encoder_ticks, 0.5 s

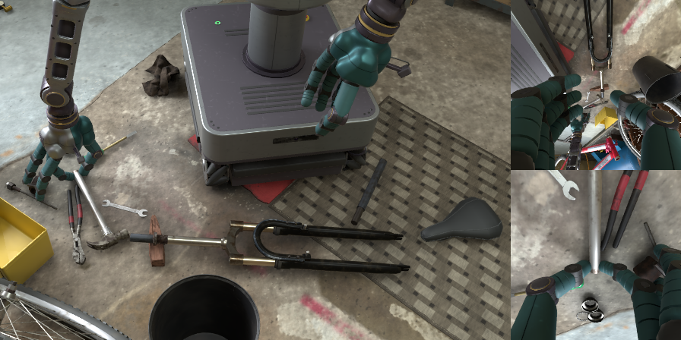R joints 68 116 -29 33 48 15 -26, 183 -655 33, -1 -3 -100, 35 -94 3, 13, tips 0 -24 232, 37 126 231, 0 18 234, -37 140 226. L joints -9 72 -9 114 135 8 35, 501 -17 512, 0 -28 -96, 96 -26 8, 59, tips 0 45 232, 37 -42 235, 0 -42 235, -37 -41 235. Torso joints 15. Camera 1372 -420 1402, -62 18 -76, 20 98 7
2816,3365,1722,2423,2593,2222,1757,13,0,-24,232,37,126,231,0,18,234,-37,140,226,1942,2865,1941,3347,3581,2137,2450,59,0,45,232,37,-42,235,0,-42,235,-37,-41,235,15

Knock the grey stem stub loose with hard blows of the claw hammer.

2745,3322,1697,2535,2599,2178,1803,0,0,-5,224,37,124,232,0,-10,221,-37,133,229,1942,2865,1941,3348,3581,2138,2450,59,0,45,232,37,-42,235,0,-42,235,-37,-42,235,15
